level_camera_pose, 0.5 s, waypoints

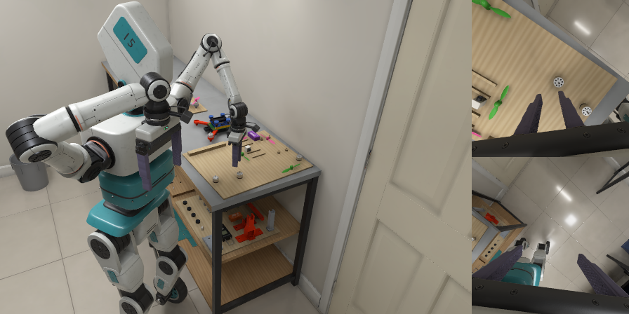R -187 617 864, 0 100 0, -46 0 -89, 128. L 34 945 1427, 0 100 0, -29 0 -96, 38. Base. Camera 1020, 2 54 84, 100 -3 0
R453654466500600500454500411128 L508736607500600500471500404038 B500500500

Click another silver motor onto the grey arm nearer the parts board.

L512737599500600500471500404038
